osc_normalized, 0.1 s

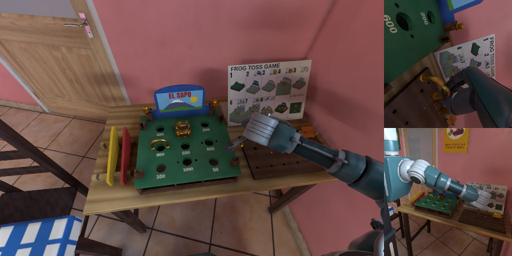R 491 -318 142, 0 -56 -83, 99 13 -9, 2, tips 15 38 124, 24 55 126, 6 56 125, -10 43 56, -22 42 51. Base. Head -8 50. Camera 129 -16 672, 64 -9 -77, -14 -99 0

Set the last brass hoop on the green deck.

[0.051, 0.137, 0.019, 0.001, 0.002, 0.006, 1.00, 0.000, 0.000, 0.000, 0.000, 0.000, 0.000, 0.000, 0.000, 0.000, 0.000, 0.000, 0.000, 0.000, 0.000, 0.000, 0.000, 0.000, 0.000, 0.000, 0.000]
